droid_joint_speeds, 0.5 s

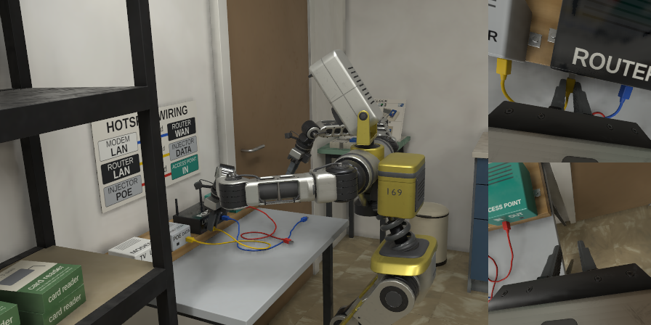R joints 114 73 -106 122 -102 74 51, 448 -300 950, 46 0 -89, 0 -100 0, 31. L joints 88 36 -92 92 -108 77 59, 547 151 861, 33 0 -94, 0 -100 0, 15. Torso joints 332. Base. Camera -400 1509 1476, 49 -84 -23, -87 -50 -5

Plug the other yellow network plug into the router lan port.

[0.00, -0.01, 0.00, -0.01, 0.00, 0.00, 0.00, 0.72, -0.01, -0.08, 0.01, -0.18, 0.02, -0.02, -0.10, 1.00, 0.000, 0.000, 0.000, 0.000]
